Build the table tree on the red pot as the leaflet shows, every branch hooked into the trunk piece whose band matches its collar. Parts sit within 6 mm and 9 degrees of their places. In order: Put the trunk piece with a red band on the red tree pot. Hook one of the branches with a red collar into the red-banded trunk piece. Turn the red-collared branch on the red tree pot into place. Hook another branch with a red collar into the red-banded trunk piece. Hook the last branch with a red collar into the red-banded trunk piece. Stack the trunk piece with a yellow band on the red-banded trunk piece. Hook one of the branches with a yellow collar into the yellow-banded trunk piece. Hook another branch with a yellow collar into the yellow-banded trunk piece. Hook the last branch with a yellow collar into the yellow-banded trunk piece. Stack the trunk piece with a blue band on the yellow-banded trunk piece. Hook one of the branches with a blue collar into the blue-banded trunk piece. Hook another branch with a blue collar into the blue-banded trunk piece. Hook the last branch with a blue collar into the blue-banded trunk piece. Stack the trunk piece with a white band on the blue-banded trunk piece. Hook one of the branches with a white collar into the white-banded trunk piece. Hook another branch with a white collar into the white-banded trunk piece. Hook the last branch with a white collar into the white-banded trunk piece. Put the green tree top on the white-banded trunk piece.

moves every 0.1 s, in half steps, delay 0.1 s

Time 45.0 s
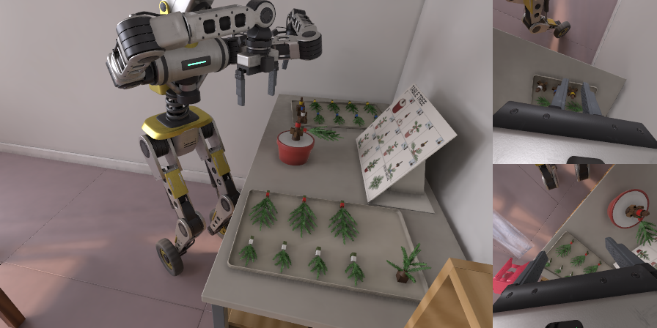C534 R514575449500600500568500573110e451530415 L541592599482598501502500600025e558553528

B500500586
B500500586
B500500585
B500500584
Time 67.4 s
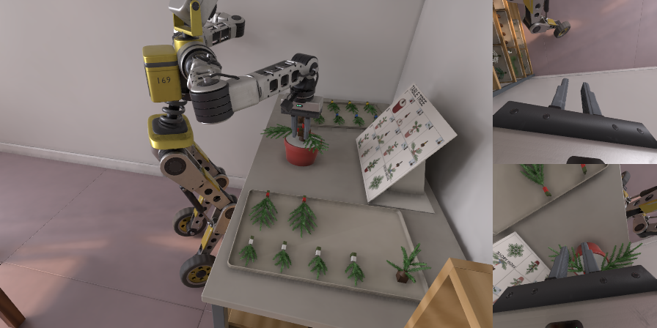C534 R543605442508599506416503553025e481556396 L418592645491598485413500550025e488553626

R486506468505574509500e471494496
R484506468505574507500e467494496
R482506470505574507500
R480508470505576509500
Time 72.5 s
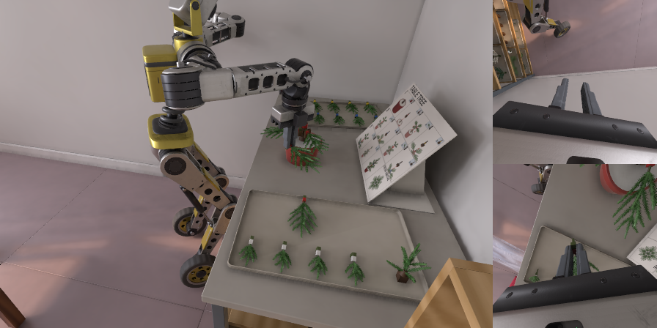C534 R538603436501600506581496559008e478554396 L418592645491598485413500550025e488553626

R561468597497426490500
R555472600495428491500
R551476602495428491500
R548486605493428491500
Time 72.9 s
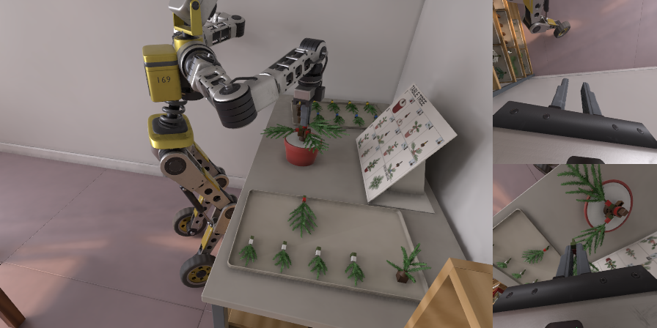C534 R549596453505600504543494590008e499563401 L418592645491598485413500550025e488553626

R545496603493430491500e600526576
R540514592493440493500e573510563
R532532575495454495500e548504548
R520552550498472496500e523504525
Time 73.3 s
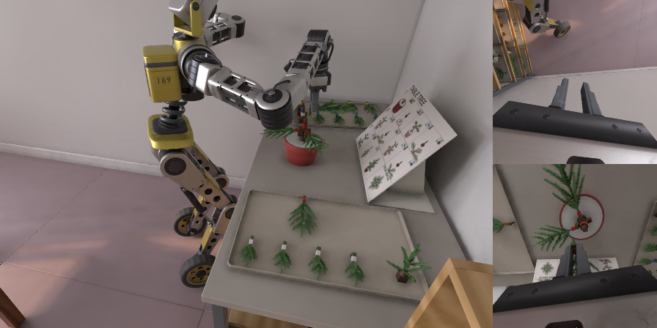C534 R560596477509600502490499599008e523569418 L418592645491598485413500550025e488553626

R509562527500486498500e505510507
R503554510
R498540502500498500500
R498520500
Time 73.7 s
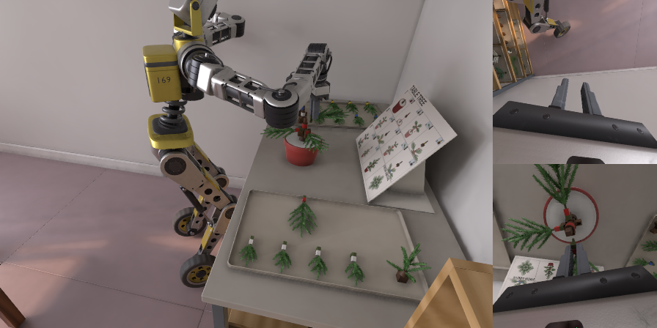C534 R562608482510599502480500598008e524572419 L418592645491598485413500550025e488553626

hold
hold
R500500498
R500504498
R498506498
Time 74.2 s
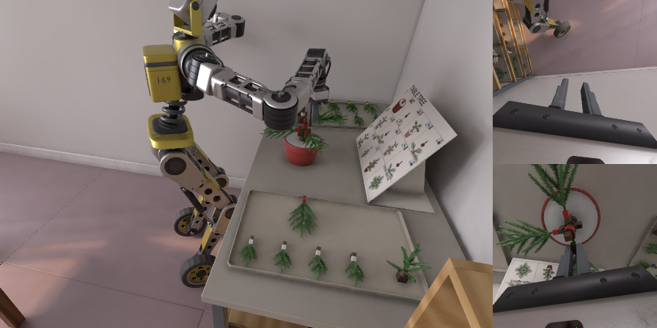C534 R562610482510599502479500598008e524572419 L418592645491598485413500550025e488553626

R498506496
R498506496
R498508498
R500510500
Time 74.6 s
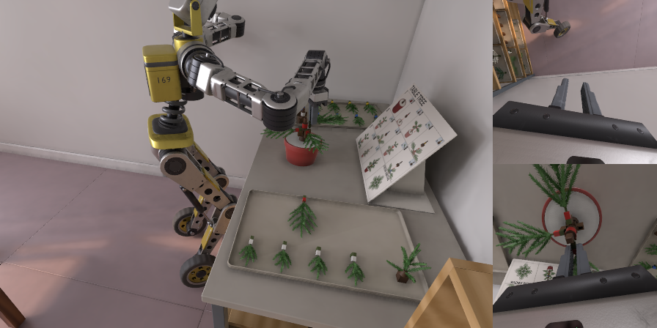C534 R562611481510599502479500598008e523572418 L418592645491598485413500550025e488553626

R500512500
R500512500
R500512500
R500510500
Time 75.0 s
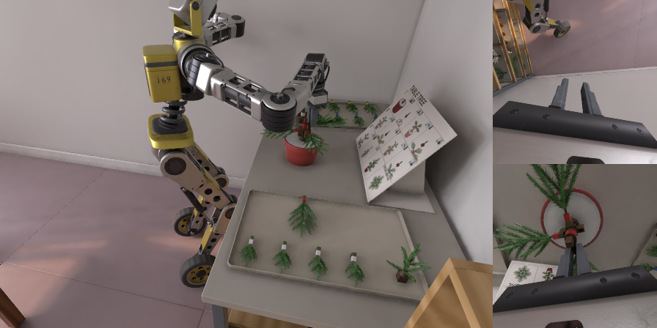C534 R561613481510599502479500598008e523573418 L418592645491598485413500550025e488553626

R500510500
R502512502
R502512502
R500510502
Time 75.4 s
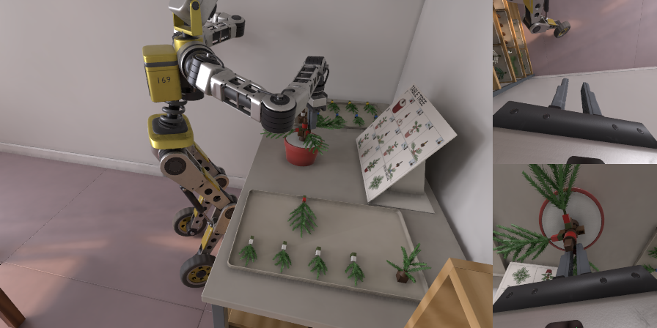C534 R562616482510599502479500598008e522574418 L418592645491598485413500550025e488553626

R500506500
hold
hold
R500502500500500500517
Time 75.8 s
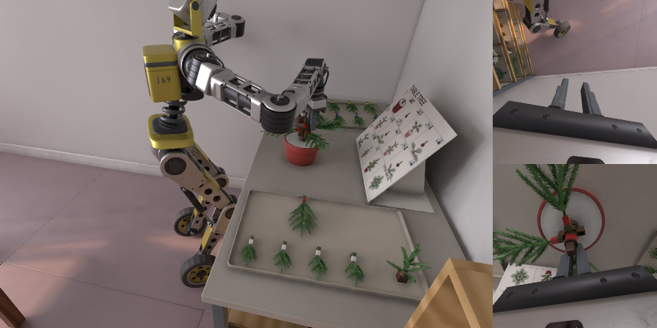C534 R562617482510599502479500598008e522574418 L418592645491598485413500550025e488553626

hold
hold
hold
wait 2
R500480500
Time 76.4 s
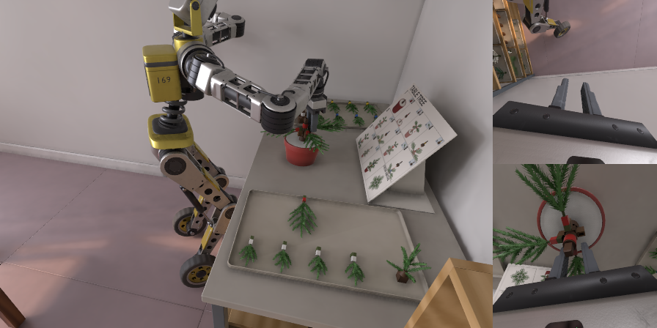C534 R562617482510599502479500598025e522574418 L418592645491598485413500550025e488553626

R498458496502502500500
R494434487504510499500
R490424469506522501500
R487430445511540505500
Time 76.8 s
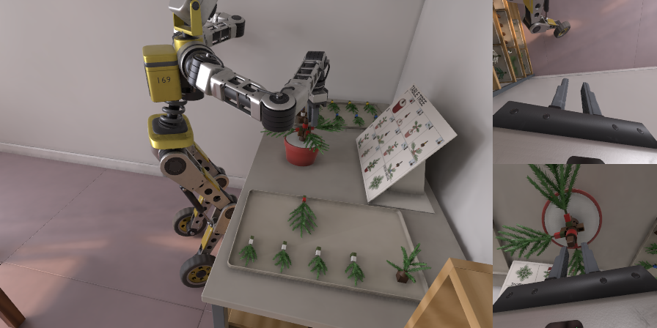C534 R561607480511599503484498599025e521570416 L418592645491598485413500550025e488553626

R484446421515556508500
R482466404517566510500
R483480395517570510500
R482494393518572512500
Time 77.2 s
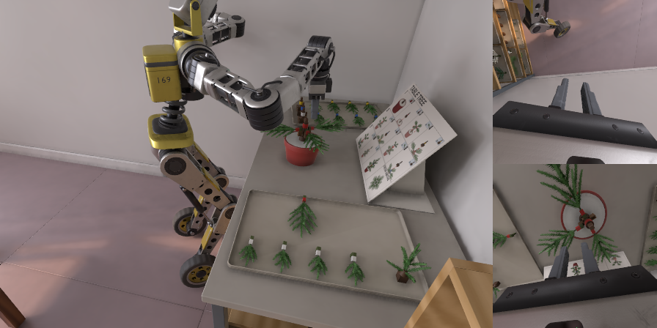C534 R557596462508599511527487595025e504564403 L418592645491598485413500550025e488553626

R482502393518570514500
R484508393516570516500
R484512393516570518500e421480478
R485520395516570518500e432482486
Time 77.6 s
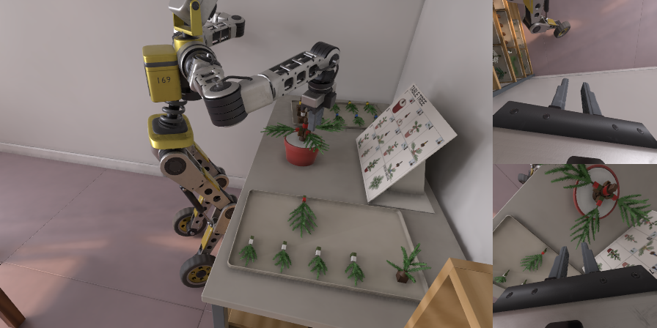C534 R553597439506598520574482565025e484558396 L418592645491598485413500550025e488553626

R485530399515568520500
R484548405513568523500
R487566417513568523500
R490586435513564525500
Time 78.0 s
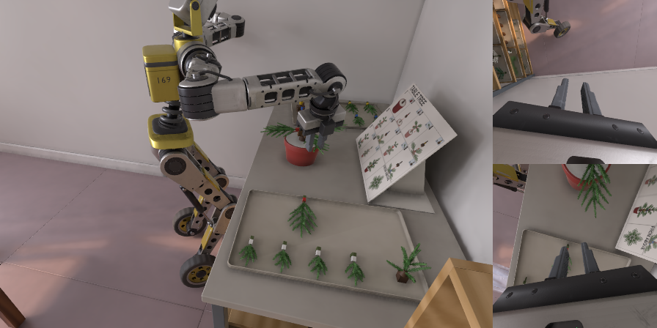C534 R550603420504596528596489524025e476555395 L418592645491598485413500550025e488553626

R492598455513556523500
R495596476508538515500
R497584492503520508500
R500562502
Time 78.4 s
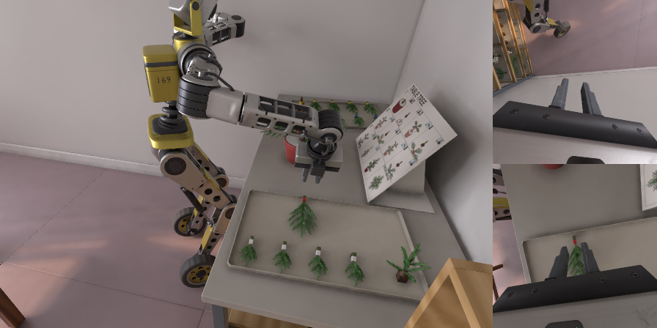C534 R548625409502593536598505482025e478555395 L418592645491598485413500550025e488553626

R500542502
R500520502
hold
hold
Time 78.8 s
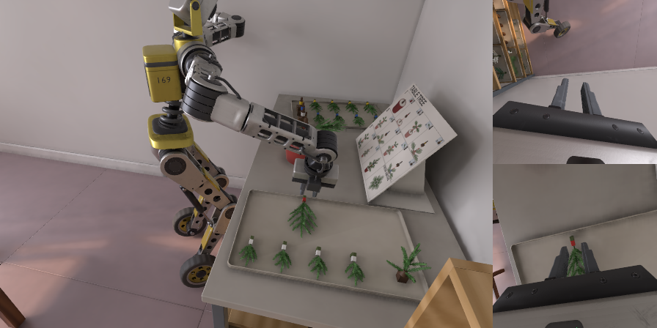C534 R548633410502593536598505481025e479556396 L418592645491598485413500550025e488553626

hold
R497514504
R495528511
R494536517498498500500
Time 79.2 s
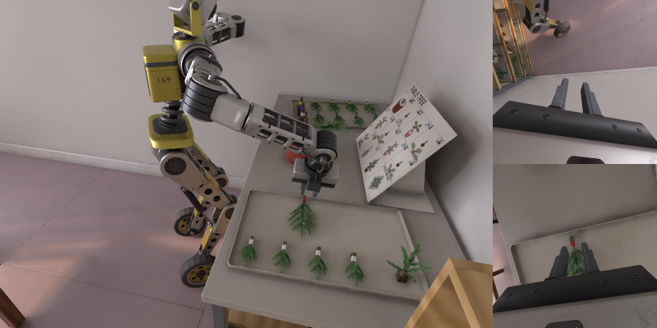C534 R547635411502593536598505481025e480556396 L418592645491598485413500550025e488553626

R496538517
R498530512
R499518508
R500510502
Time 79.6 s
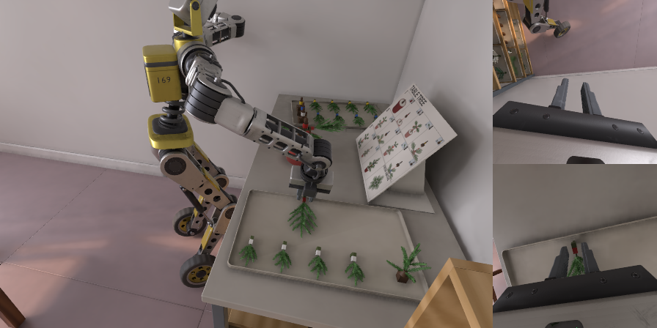C534 R547642414502594535598505482025e482557396 L418592645491598485413500550025e488553626

R500504500
R500500500
R500498500500498500475
hold
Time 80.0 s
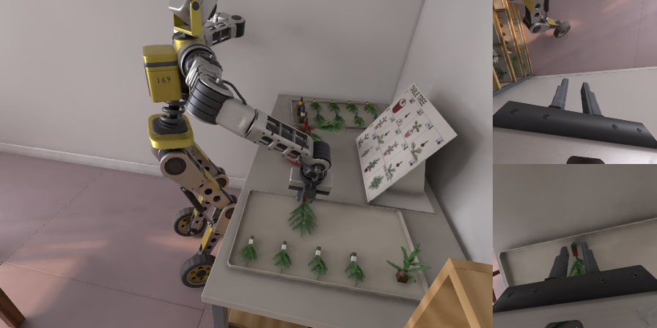C534 R547643414502594535598505482025e482557396 L418592645491598485413500550025e488553626

hold
R500500500
hold
hold
R500480500
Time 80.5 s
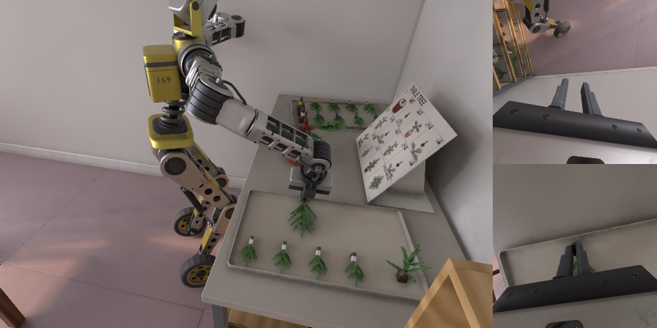C534 R547643414502594535598505482008e482557396 L418592645491598485413500550025e488553626

R500456502500496498500
R501430506497478492500e469494496
R501414510492458485500
R502418516490442481500
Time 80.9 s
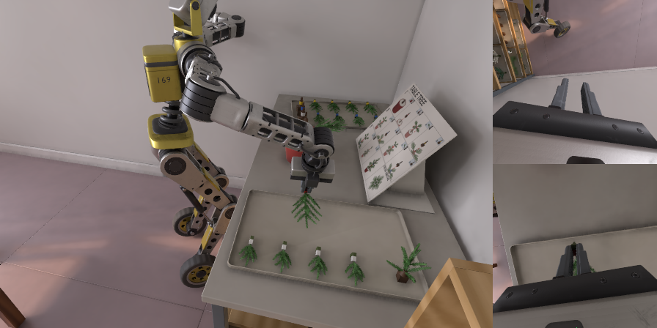C534 R547629415502594533600498498008e477556395 L418592645491598485413500550025e488553626

R501432520489434479500
R501440526489430479500
R502444530487430479500
R503448538488430481500
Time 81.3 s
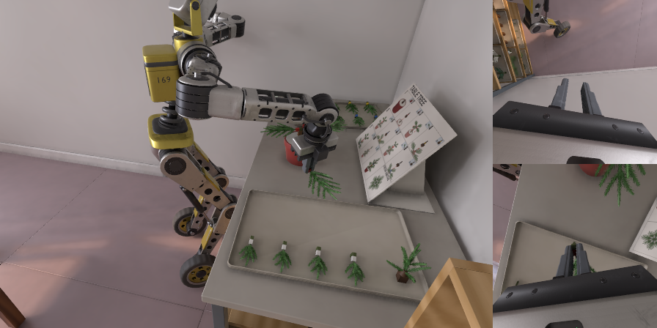C534 R547615420502597525586486548008e475555395 L418592645491598485413500550025e488553626

R504454544488430483500
R504458548488430485500
R504462550488428485500
R505468554488428487500
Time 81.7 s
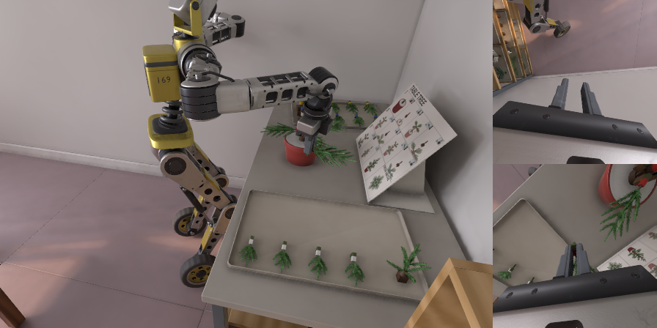C534 R548605430503599517548484586008e479556395 L418592645491598485413500550025e488553626

R505472556489428489500
R504476560487428492500
R504480560487428492500
R504482560487428494500
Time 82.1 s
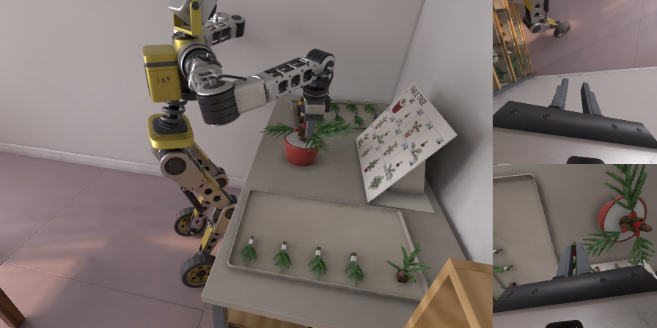C534 R549600443503600508494492599008e490560397 L418592645491598485413500550025e488553626

R504484562487428496500
R506486562487428496500
R506486562488428498500
R504486562488428500500e571514539
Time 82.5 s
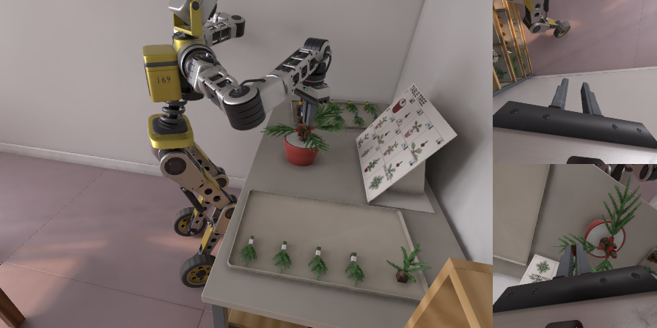C534 R550597456503600500443501582008e505564403 L418592645491598485413500550025e488553626

R506488562488428502500e568510544
R506490562488428502500e567502550
R504494564486428504500e563494553
R504498564487428506500e555480552 Le500498500
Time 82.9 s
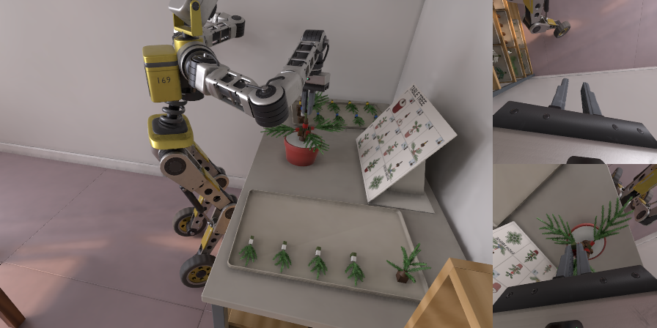C534 R552594470503600492409506540008e519565414 L418592645491598485413500550025e488553626

R504504564489430505500e549470550 Le500502500
R506516564489434507500e543468553
R506530562489440507500e539472554
R504550546493456505500e525480537
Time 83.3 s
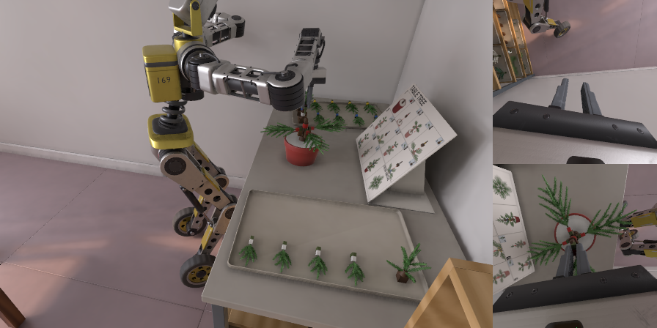C534 R553598483503599484400502491008e529559425 L418592645491598485413500550025e488553626

R503562526496474502500e510492515
R501554510e502506502
R500538502
R500520500
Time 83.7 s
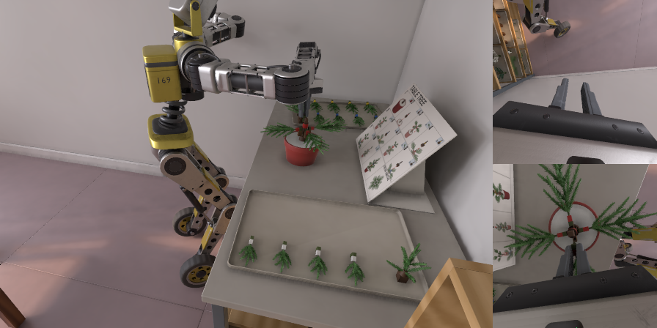C534 R554609487504598483402500480008e531559427 L418592645491598485413500550025e488553626

R500508498500500500500
hold
R500500500
hold
R500502498
R501504496
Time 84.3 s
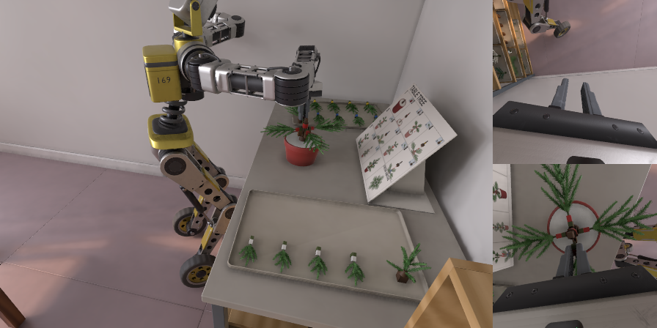C534 R554610487504598483402500480008e531559427 L418592645491598485413500550025e488553626

R501506496502500502500
R502506498
R500508498
R500510500
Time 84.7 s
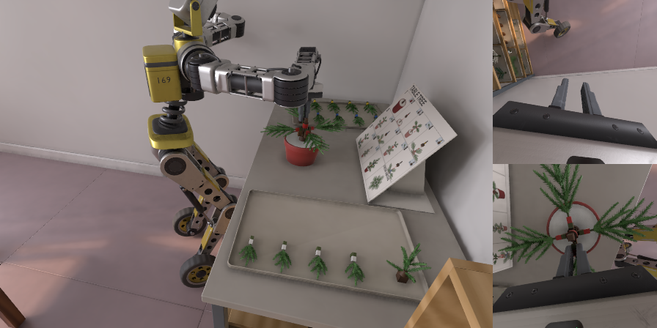C534 R554611486503599484402500480008e530560426 L418592645491598485413500550025e488553626

R500512500
R500512500
R500510500
R500510500
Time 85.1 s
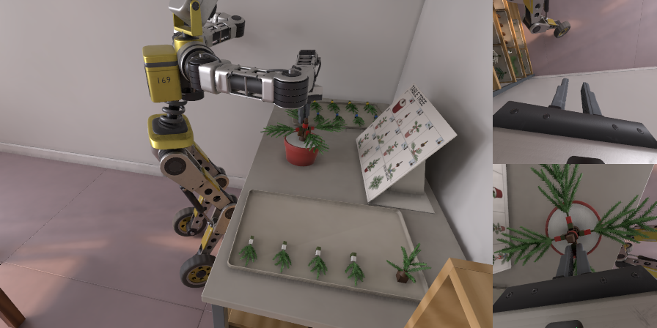C534 R554614486503599484402500480008e530561426 L418592645491598485413500550025e488553626

R500512500
R500512502
R500510502
R500510502
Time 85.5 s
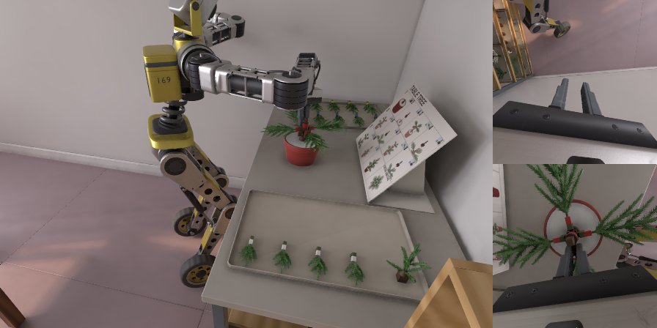C534 R554616486503599484402500480008e530562426 L418592645491598485413500550025e488553626

hold
hold
hold
R500502500500500500517
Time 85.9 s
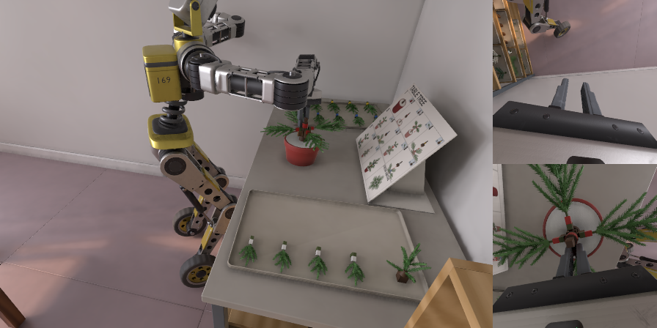C534 R554617486503599484402500480008e530562426 L418592645491598485413500550025e488553626

hold
hold
hold
hold
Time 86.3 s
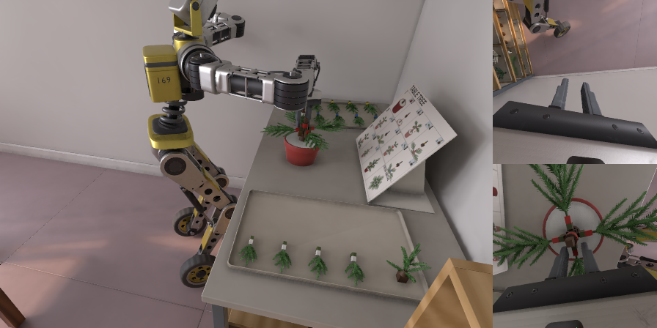C534 R554617486503599484402500480025e530562426 L418592645491598485413500550025e488553626

hold
R498484502
R499466504
R499440508
R499420510
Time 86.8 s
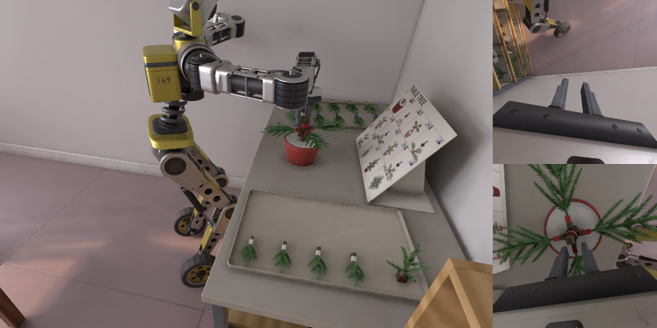C534 R554612487503599484402500480025e531560427 L418592645491598485413500550025e488553626

R499416508e503458512
R499426506e499450508
R498448502e497458506
R500468500e496474502
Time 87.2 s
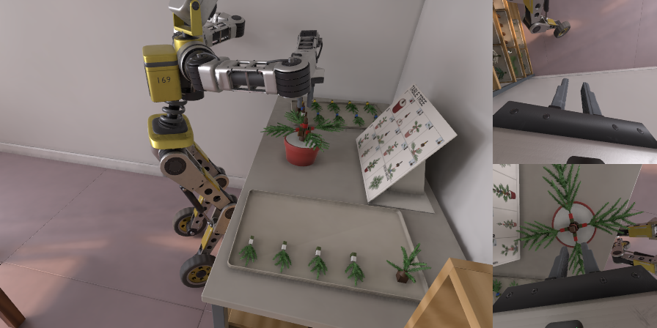C534 R554597488503599484402500480025e531553429 L418592645491598485413500550025e488553626

R500484500
hold
hold
hold
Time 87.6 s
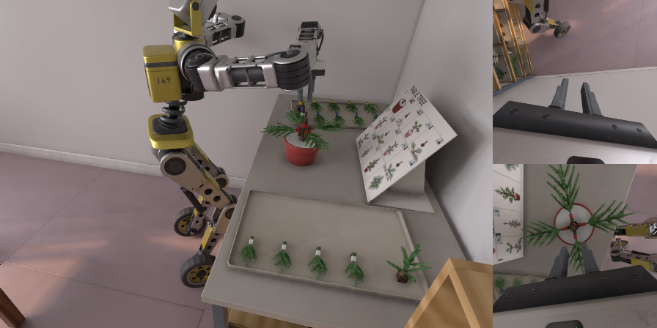C534 R553592488503599484402500480025e531549429 L418592645491598485413500550025e488553626

B500500498
B500500492
B500500483
B500500473
R500500498 L502500500 B500500464
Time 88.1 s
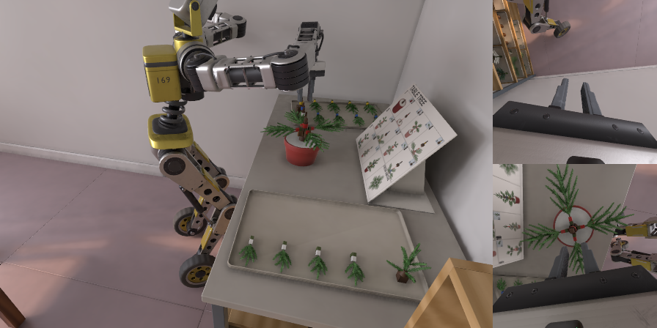C534 R552592485503599483401500483025e526549425 L422592646490598485415500553025e493553623

B500500455
R500500498 B500500447
B500500441
L502500500 B500500435
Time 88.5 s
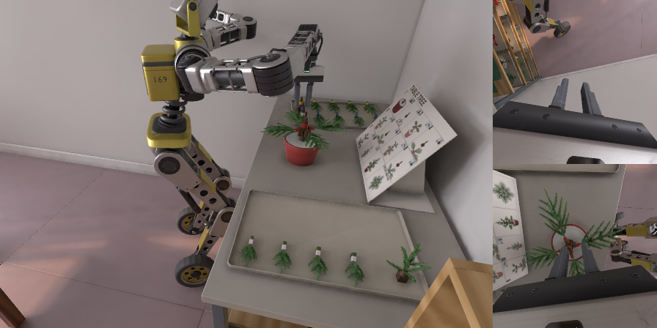C534 R546592469500599483400500497025e511549413 L441592647488598486424500564025e509553614

B500500429
B500500425
R500500498 B500500422
B500500420
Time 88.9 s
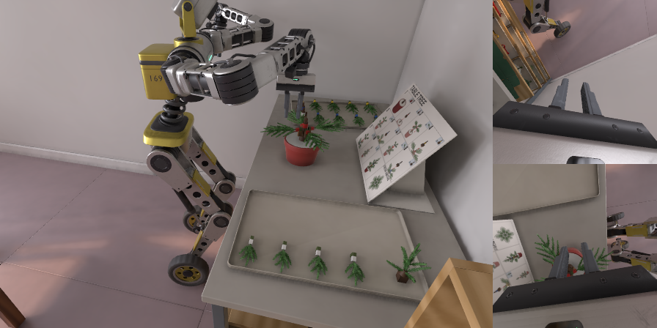C534 R535592450497599484401500516025e493549403 L465592645486598489437500578025e523553601

B500500418
B500500418
B500500420
B500500422
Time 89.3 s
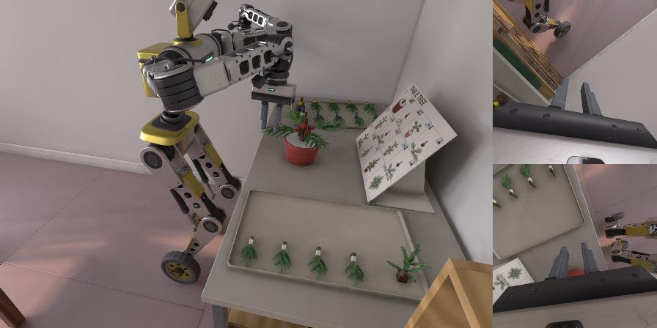C534 R513592426493599485409500542025e455550392 L499592633483598493461499592025e545553572

B500500425
B500500429
B500500435
B500500441
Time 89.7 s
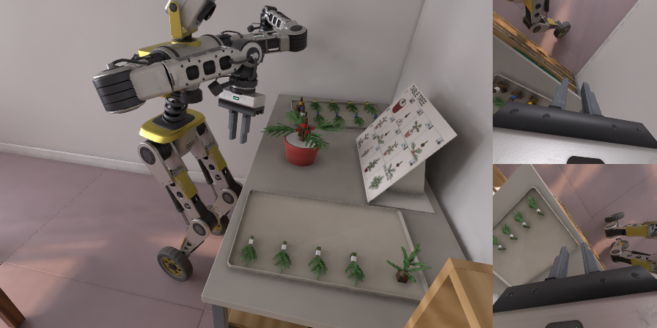C534 R491592412490599487421500561025e428550392 L523592617482598497482499598025e554553548

B500500448
B500500455
R502500502 B500500464
L498500502 B500500473
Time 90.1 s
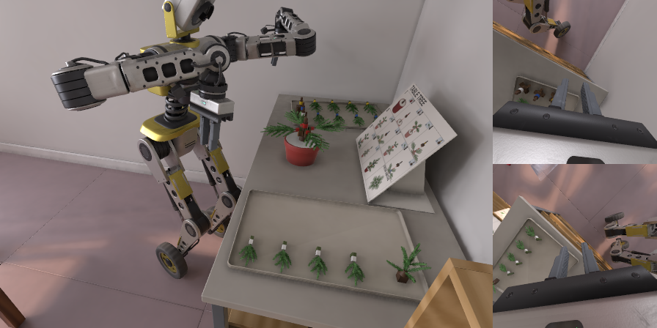C534 R474592406488599489431500573025e410550394 L537592603482598500497499600025e557553532

B500500482
R502500500 L498500502 B500500491
hold
hold
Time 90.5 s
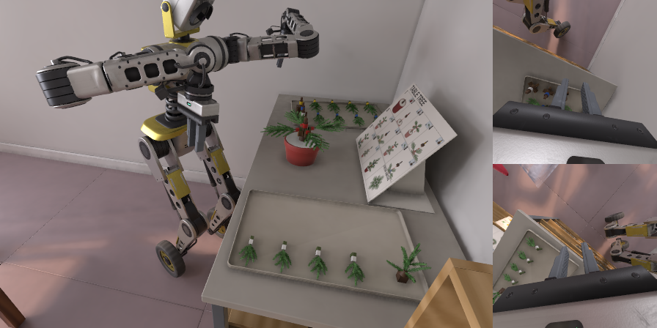C534 R469592404487599489435500576025e406549396 L540592599482598501502499600025e557553528

hold
hold
L508510503498492498500
L519520508496482497500
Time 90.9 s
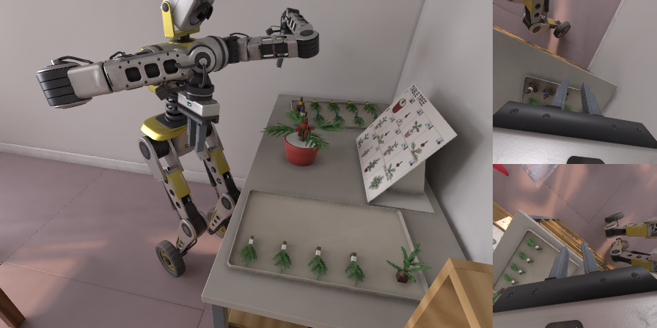C534 R470592404487599489435500576025e407549396 L541593599483598500499500600025e558553529

L525528509493466495500e503480524
L527530509489450493500e504474532
L529528506485440494500e503470542
L531530508483434496511e502470550
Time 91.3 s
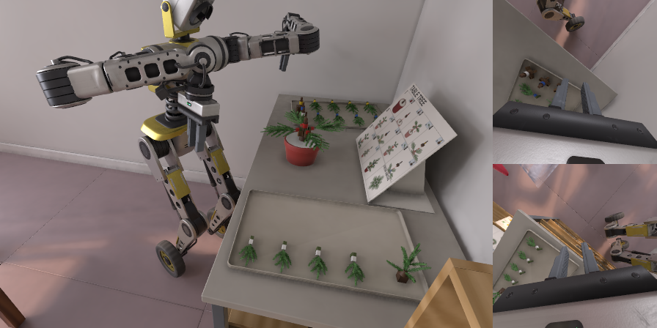C534 R469592404487599489435500576025e407550396 L547599601488598487466509594025e559549536

L531530508482432498500e499464555
L531530506480432501500e497468557
L531528506476434503500e497482559
L531528506475434507500e494480561
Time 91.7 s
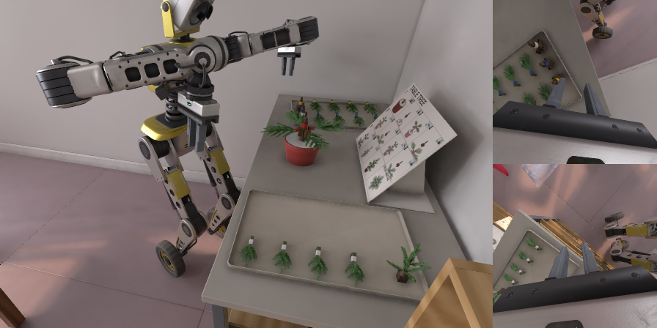C534 R469592404487599489435500576025e407549396 L553606602499595468425520563036e558543549

L531530508475434511500e494488561
L531528508473436513500e493496559
L529528506472438516500e488492564
L531528506470440516500e486496564
